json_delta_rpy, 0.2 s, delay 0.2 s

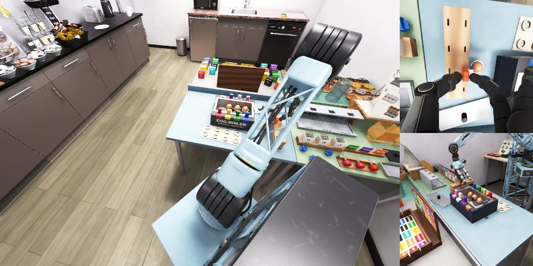R 195 -700 896, 1 17 -99, 81 58 11, 16, tips 0 -22 175, 30 123 158, 0 17 177, -30 123 159. Camera -1 152 1583, 48 -41 -77, -65 -76 0

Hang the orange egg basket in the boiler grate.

{"arm": {"grip": 0.14}}
